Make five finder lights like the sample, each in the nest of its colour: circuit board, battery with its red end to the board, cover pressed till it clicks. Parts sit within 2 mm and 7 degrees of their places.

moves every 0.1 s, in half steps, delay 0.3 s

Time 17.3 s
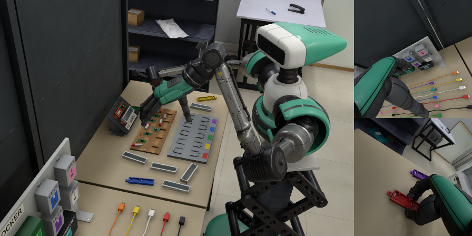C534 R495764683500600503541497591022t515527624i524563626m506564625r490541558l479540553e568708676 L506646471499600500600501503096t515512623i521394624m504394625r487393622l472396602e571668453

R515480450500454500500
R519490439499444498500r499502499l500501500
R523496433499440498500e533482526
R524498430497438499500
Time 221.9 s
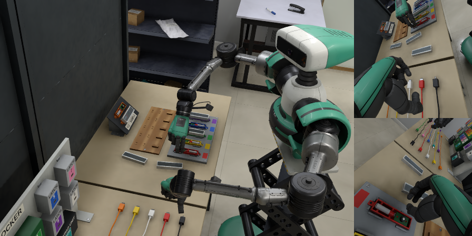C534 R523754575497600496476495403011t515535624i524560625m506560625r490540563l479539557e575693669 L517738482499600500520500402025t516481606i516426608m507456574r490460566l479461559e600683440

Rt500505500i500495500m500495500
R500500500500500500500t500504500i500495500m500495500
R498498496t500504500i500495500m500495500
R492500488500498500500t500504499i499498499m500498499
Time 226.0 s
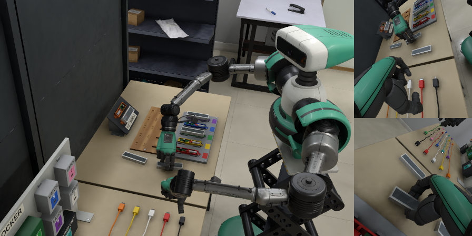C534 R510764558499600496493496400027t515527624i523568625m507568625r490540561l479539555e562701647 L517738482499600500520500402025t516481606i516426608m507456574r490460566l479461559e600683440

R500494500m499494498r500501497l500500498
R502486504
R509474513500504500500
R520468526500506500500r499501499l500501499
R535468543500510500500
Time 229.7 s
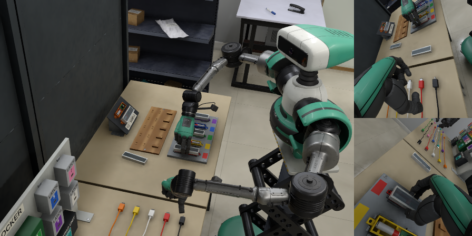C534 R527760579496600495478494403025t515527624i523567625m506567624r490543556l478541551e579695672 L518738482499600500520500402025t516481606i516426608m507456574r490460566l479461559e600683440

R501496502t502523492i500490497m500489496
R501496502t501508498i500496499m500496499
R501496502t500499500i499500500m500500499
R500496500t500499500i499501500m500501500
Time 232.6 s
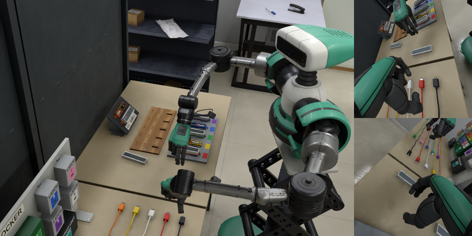C534 R521751551498600496474496404044t514517624i524576625m507576625r490540566l479540559e562692651 L517738482499600500520500402025t516481606i516426608m507456574r490460566l479461559e600683440

R490530453
R493530477
R497522490
R500514500
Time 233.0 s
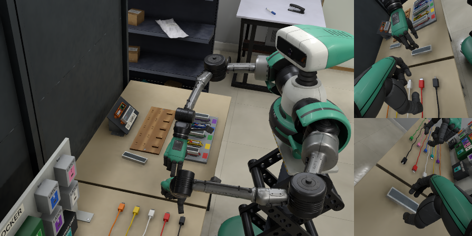C534 R518753532498600496471496404044t514517624i524576625m507576625r490540566l479540559e556694634 L517739482499600500520500402025t516481606i516426608m507456574r490460566l479461559e600683440

R501504502
hold
hold
R499506498
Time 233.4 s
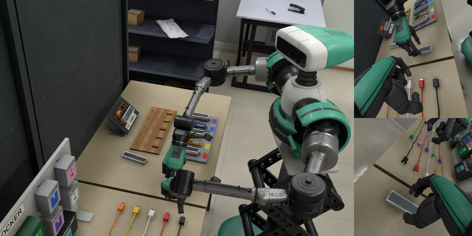C534 R517758528498600496471496405044t514517624i524576625m507576625r490540566l479540559e556697630 L517738482499600500520500402025t516481606i516426608m507456574r490460566l479461559e600683440

R499514498
R500520500
R500522500t501503500i500497500m500498500
R502520499t501509500i500492500m500492500
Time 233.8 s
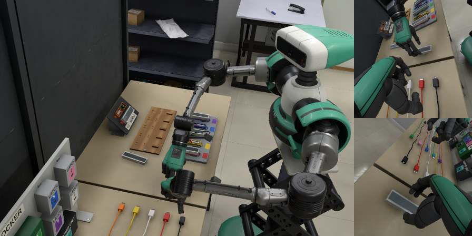C534 R517759528498600496471495405044t514517624i524576625m507576625r490540566l479540559e556697630 L517738482499600500520500402025t516481606i516426608m507456574r490460566l479461559e600683440

R502516499t500512500i500488500m500489500
R500508500t500511500i500488500m500489500
R500504500t500507500i500491500m500489500
Rt500503499i499499499m499500499
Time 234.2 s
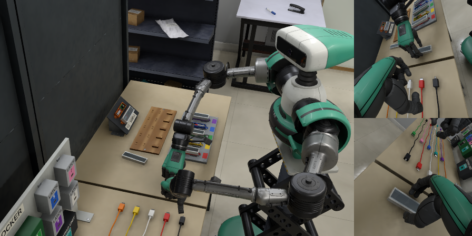C534 R517763528498600496471496405038t515520624i524573625m507574625r490540566l479540559e556699629 L517739482499600500520500402025t516481606i516426608m507456574r490460566l479461559e600683440

Rt501508497i499498498m499500498r500501498l500500498
Rt501513496i499497498m499498498r500500497
Rl501500497
Rt501511498i499494499m500495499r500500497
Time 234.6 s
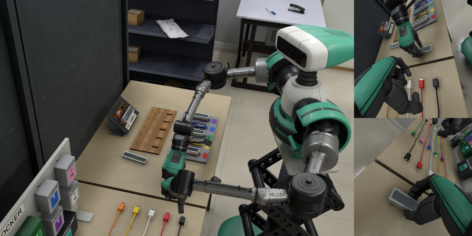C534 R517764528498600496471495405027t515524625i524566626m507566626r490540566l479540559e556700629 L517738482499600500520500402025t516481606i516426608m507456574r490460566l479461559e600683440

Rr500500497l501501498
Rr500500497l500500498
hold
R500500500r500500497l500500498
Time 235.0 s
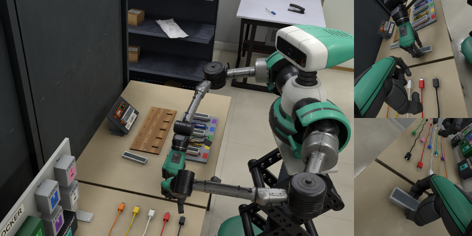C534 R517764528498600496471495405027t515526624i523567625m506568625r490540562l479540556e556700629 L517738482499600500520500402025t516481606i516426608m507456574r490460566l479461559e600683440

R498494501
R499484503
R500468509r499501498l500501498
R503458521
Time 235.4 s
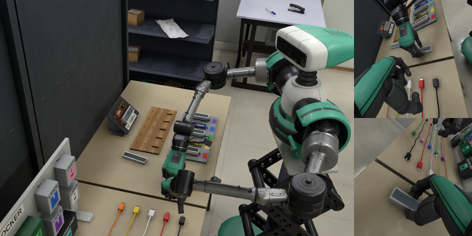C534 R517764528498600496471496405027t515526624i523567625m506568625r491540559l479540554e556700629 L517738482499600500520500402025t516481606i516426608m507456574r490460566l479461559e600683440

R508460543e504472545
R515468566r500501499l500501499
R518476587502498499500
R522486598
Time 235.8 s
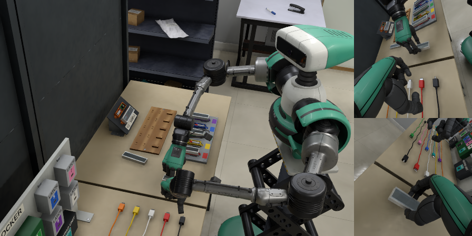C534 R517758531498600496471495405027t515526624i523567626m506568625r490541557l478541552e556697632 L517739482499600500520500402025t516481606i516426608m507456574r490460566l479461559e600683440

R523492605500496500500r500502499
R526496606e550492591
R526496606501496497500e553488585
R524496607e560490580
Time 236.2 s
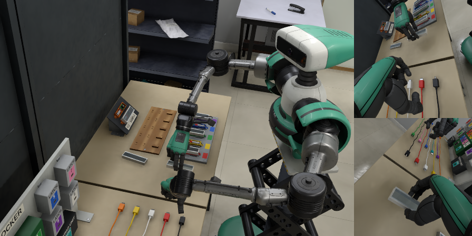C534 R521754549497600496471496404027t515526624i523567626m506568625r490542556l478542551e560693647 L517739482499600500520500402025t516481606i516426608m507456574r490460566l479461559e600683440

R524498607e567494576
R523498605500496500500e570494570
R521500597e567494558
R519502584
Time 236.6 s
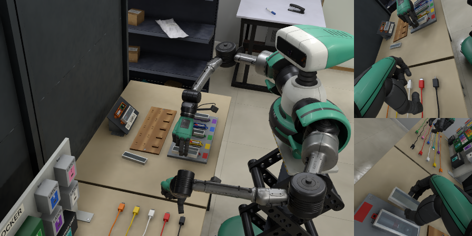C534 R526753570498600496473496404027t515526624i523567626m506568625r490543556l478542551e571692665 L517738482499600500520500402025t516481606i516426608m507456574r490460566l479461559e600683440

R516502568501498497500
R512506552
R505512533
R502514517
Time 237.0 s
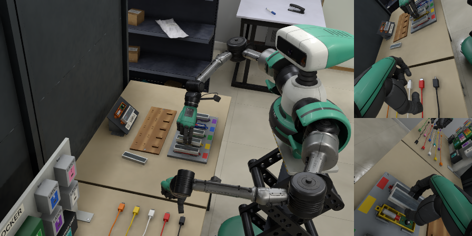C534 R530753589497600496475495403027t515526624i523567625m506568625r490543556l478542551e585691678 L517738482499600500520500402025t516481606i516426608m507456574r490460566l479461559e600683440

R501510506
hold
hold
hold
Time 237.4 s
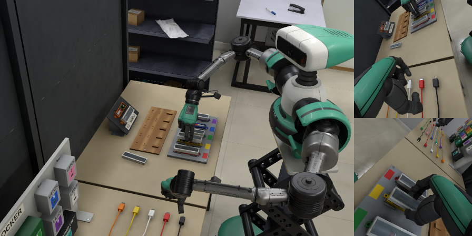C534 R531755595498600496476496403027t515526624i523567626m506568625r490543556l478542551e591691681 L517739482499600500520500402025t516481606i516426608m507456574r490460566l479461559e600683440

R500504500500498500500
R499510498498498501500
R499514498
R502512499
R502510499
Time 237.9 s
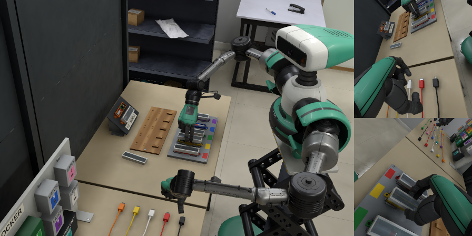C534 R531756595498600496476496403027t515526624i523567625m506568625r490543556l478542551e591691681 L517738482499600500520500402025t516481606i516426608m507456574r490460566l479461559e600683440

R500508500
hold
hold
hold
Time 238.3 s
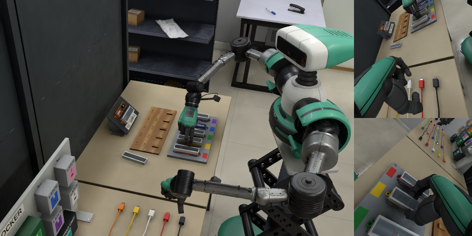C534 R531759595498600496476495403027t515526624i523567626m506568625r490543556l478542551e591692681 L517738482499600500520500402025t516481606i516426608m507456574r490460566l479461559e600683440

Rt501518495i499490498m500491497r500500501
Rt503528490i498485495m499486494
R502506499t503530489i498484495
R502510499t503531489i498484495m499485494
R503516501r500500499
R501520502
R501524502
